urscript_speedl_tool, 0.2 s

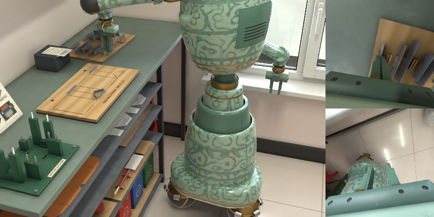R 569 1103 1965, -1 100 0, 92 1 -40, 30. L -274 818 1891, 0 100 0, -92 0 39, 1. Base. Camera 1652, -1 52 85, 100 2 0

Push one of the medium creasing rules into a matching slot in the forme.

speedl(in_tool([0.000, 0.000, 0.000, 0.00, 0.00, 0.00]), a=5) # right
rq_move(185) # right
speedl(in_tool([0.002, 0.000, -0.008, 0.00, 0.00, 0.00]), a=5) # left
rq_move(255) # left
set_base([0.000, 0.000, 0.00])
